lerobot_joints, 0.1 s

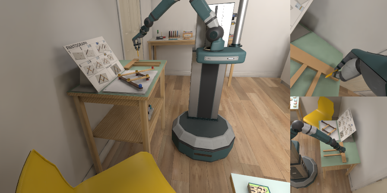R joints 103 28 100 14 0, -59 -601 928, -1 -2 -100, -21 -98 2, 0, tips 15 36 125, 16 53 126, 6 44 66. Torso joints 556. Base. Camera 1284 -164 1174, -85 -25 -46, -25 97 -7
{"j1.pos": 102.6, "j2.pos": 27.9, "j3.pos": 99.9, "j4.pos": 14.1, "j5.pos": -0.3, "grip.pos": 0, "thumb_x.pos": 15.1, "thumb_y.pos": 35.9, "thumb_z.pos": 124.7, "index_x.pos": 16.3, "index_y.pos": 53.5, "index_z.pos": 126.1, "middle_x.pos": 6.2, "middle_y.pos": 43.9, "middle_z.pos": 66.4, "t1.pos": 556.3, "forward.pos": 0.0, "left.pos": 0.0, "turn_left.pos": 0.0}

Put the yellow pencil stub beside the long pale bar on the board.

{"j1.pos": 99.0, "j2.pos": 22.7, "j3.pos": 107.8, "j4.pos": 11.2, "j5.pos": -0.3, "grip.pos": 0, "thumb_x.pos": 15.8, "thumb_y.pos": 42.8, "thumb_z.pos": 122.8, "index_x.pos": 17.3, "index_y.pos": 46.5, "index_z.pos": 123.9, "middle_x.pos": 6.2, "middle_y.pos": 43.9, "middle_z.pos": 66.3, "t1.pos": 556.3, "forward.pos": 0.0, "left.pos": 0.0, "turn_left.pos": 0.0}
